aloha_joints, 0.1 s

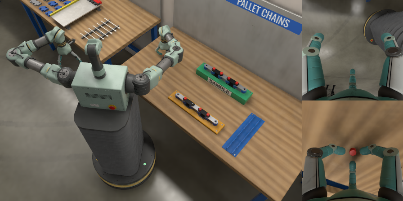R joints 78 32 -86 59 -128 98 26, 622 -283 836, 0 0 -100, -88 48 0, 40, tips 0 -28 132, 24 14 133, -24 14 133. L joints 104 78 -92 132 -120 119 -76, 331 361 1009, 0 0 -100, 0 -100 0, 142, tips 0 82 147, 71 -41 147, -71 -41 147. Torso joints 359. Base. Camera -797 -437 2294, 55 11 -83, 14 -99 -4
[1.821, 1.360, -1.605, 2.301, -2.101, 2.086, -1.328, 1.00, 0.000, 0.082, 0.147, 0.071, -0.041, 0.147, -0.071, -0.041, 0.147, 1.357, 0.555, -1.505, 1.029, -2.229, 1.718, 0.453, 0.28, 0.000, -0.028, 0.132, 0.024, 0.014, 0.133, -0.024, 0.014, 0.133, 0.359, 0.000, 0.000, 0.000]

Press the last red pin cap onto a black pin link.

[1.821, 1.360, -1.605, 2.301, -2.101, 2.086, -1.329, 1.00, 0.000, 0.082, 0.147, 0.071, -0.041, 0.147, -0.071, -0.041, 0.147, 1.336, 0.550, -1.501, 1.016, -2.231, 1.694, 0.456, 0.23, 0.000, -0.024, 0.132, 0.020, 0.012, 0.133, -0.020, 0.012, 0.133, 0.359, 0.000, 0.000, 0.000]
